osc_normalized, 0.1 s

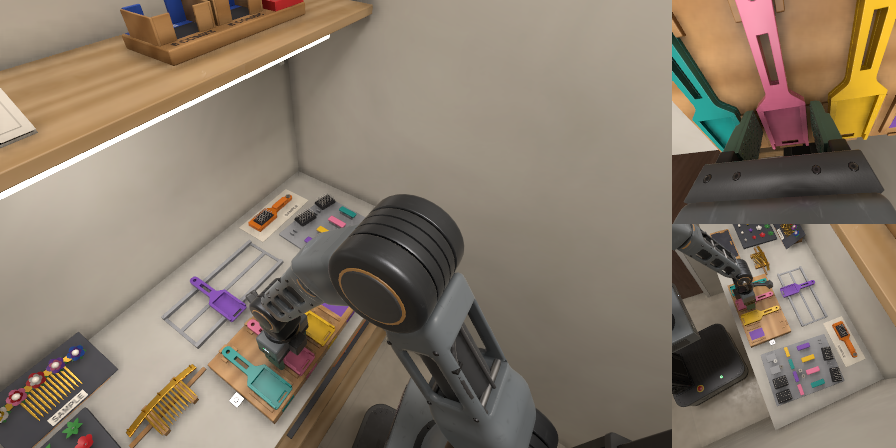R 435 -56 46, 1 0 -100, -13 -99 0, 60. Base. Camera 210 162 759, 30 -61 -73, -89 -45 1

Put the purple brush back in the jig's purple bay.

[0.068, -0.007, 0.055, 0.000, 0.000, 0.000, -0.34, 0.000, 0.000, 0.000]
